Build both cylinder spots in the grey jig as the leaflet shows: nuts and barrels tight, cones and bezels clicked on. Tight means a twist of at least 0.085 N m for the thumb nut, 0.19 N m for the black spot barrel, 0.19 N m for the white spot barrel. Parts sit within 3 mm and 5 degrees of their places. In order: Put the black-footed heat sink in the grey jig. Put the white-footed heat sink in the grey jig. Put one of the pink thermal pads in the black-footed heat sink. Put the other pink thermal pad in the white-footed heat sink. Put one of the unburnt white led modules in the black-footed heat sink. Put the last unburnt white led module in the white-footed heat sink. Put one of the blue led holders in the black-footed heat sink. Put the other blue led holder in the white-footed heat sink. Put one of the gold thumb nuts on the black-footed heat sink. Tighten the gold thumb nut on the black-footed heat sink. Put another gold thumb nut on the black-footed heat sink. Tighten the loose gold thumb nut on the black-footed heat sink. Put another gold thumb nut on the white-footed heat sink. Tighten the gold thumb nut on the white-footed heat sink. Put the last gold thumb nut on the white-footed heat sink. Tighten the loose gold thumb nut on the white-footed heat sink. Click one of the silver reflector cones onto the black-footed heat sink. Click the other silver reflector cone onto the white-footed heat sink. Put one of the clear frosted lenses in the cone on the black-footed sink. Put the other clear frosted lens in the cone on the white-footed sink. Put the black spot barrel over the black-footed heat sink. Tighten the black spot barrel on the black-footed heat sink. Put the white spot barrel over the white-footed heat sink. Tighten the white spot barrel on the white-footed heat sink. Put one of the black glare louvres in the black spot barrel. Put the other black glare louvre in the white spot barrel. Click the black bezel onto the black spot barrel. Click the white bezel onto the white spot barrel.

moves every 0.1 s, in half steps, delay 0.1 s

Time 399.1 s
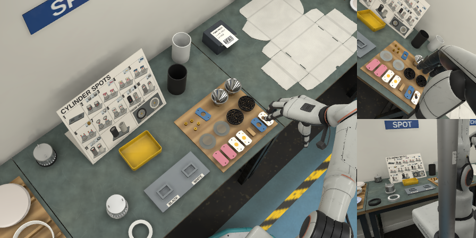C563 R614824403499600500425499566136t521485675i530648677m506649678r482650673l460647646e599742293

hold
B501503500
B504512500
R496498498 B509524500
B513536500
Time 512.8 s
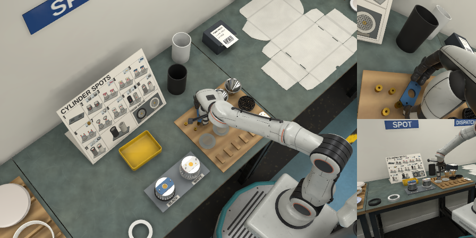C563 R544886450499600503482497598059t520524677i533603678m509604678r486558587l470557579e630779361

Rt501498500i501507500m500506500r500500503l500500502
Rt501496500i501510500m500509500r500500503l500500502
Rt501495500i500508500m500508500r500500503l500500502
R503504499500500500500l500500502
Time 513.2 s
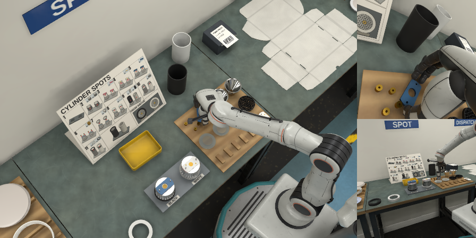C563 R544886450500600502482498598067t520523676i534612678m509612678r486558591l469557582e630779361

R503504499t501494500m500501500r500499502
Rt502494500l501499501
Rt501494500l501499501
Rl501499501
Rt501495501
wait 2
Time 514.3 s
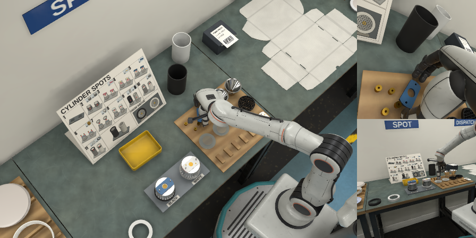C563 R544885450500600502482498598077t522516677i533614678m509614678r486557594l470555584e630779361

R502470501
R500478500
R500488500
hold
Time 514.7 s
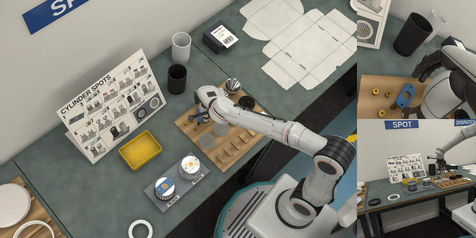C563 R544879450499600502482498598075t521518677i533614678m509614678r486557594l470555584e632779359

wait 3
Rt500497500i499505501m499493498
Rt500487501i496515502m498475484
Rt500477500i493527500m498456459
Rt500474499i492526498m500459441
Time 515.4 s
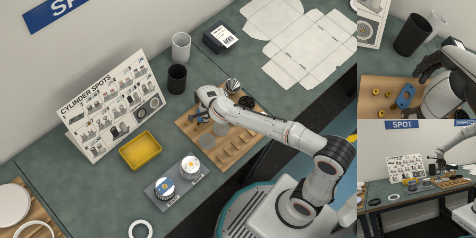C563 R544879450500600502482498598077t521513678i532621679m508602672r486557594l470555584e632779359

Rt500480497i492514497m501480453
Rt500489498i497507498m501494479
Ri498503499m501498491
Rm501499494
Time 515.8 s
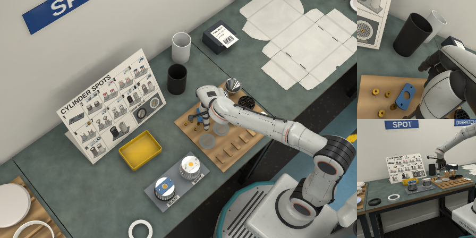C563 R544879450500600502482498598098t521485675i522647677m508563612r486557594l470555584e632779359

R502498501500498500500t500507502i499497501
R502496501500488500500t500512502i499492502
R502496501500478500500t500512501i499489502
R503498499500472500500t500510500i500489501
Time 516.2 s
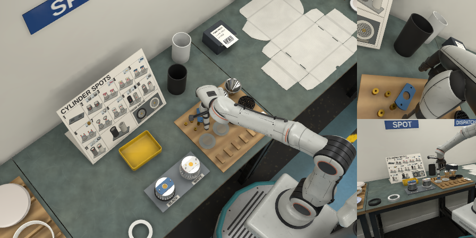C563 R544879450500600502479498598091t521491677i522644678m509562606r486557594l470555584e633778359

R503498499499470502500t500509499i500490499
R502496501499472502500t500510499i500491499
R502496501500472500500t500511500i500490500
R500496500500472500500t500512500i500487500
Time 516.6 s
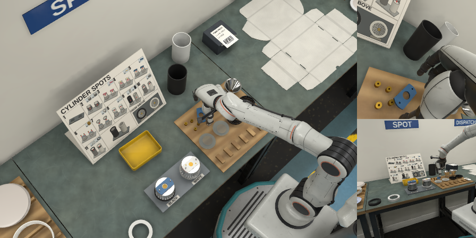C563 R544879450500600502458498591069t521505676i521629678m509562606r486557594l470555584e635778357

R502496501499472502500t500512500i500487500
R502496501499472502500t500510496i500488494
R502496501499472502500t500508492i501488484
R502496501497472501500t501509484i502488480
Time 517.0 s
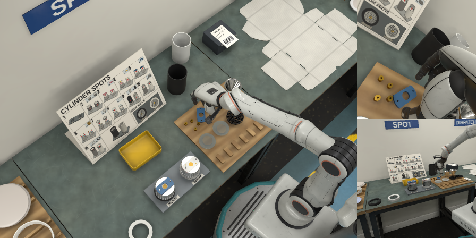C563 R544878450500600502439499579045t521520676i521612676m509562606r486557594l470555584e636778357

R502498501498472499500t501506486i501497491
R502498501500472500500i501498494
R502496501499472502500t501506495i501496497
R502496501499472502500t500503496i500498497
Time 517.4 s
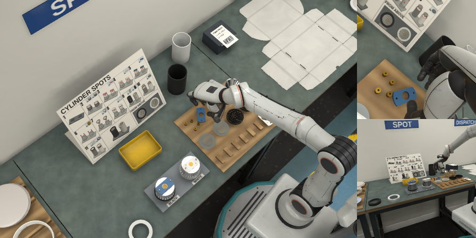C563 R544878450500600501423499563031t523529659i523602659m509562606r486557594l470555584e636778359

R501496498497472501500t501502497
R503498499498472499500
R502496501500472500500
R502496501499472502500
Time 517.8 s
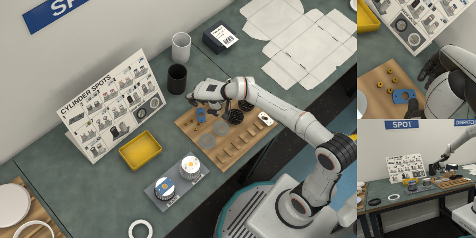C563 R543877450500600501411499545027t524533655i523600656m509562606r486557594l470555584e634779362

R500498500497472501500
R500498500498472499500
R502498501500472500500
R502498501500472500500
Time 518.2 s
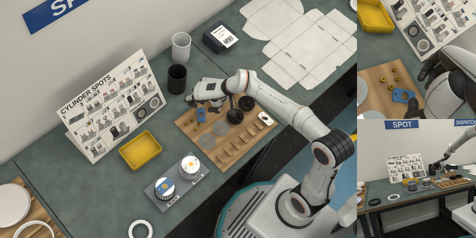C563 R543877450499600501403499524027t524533655i523600656m509562606r486557594l470555584e632779366

R502496501498472499500
R503498499498472499500
R501498498498474499500
R500498500498484499500
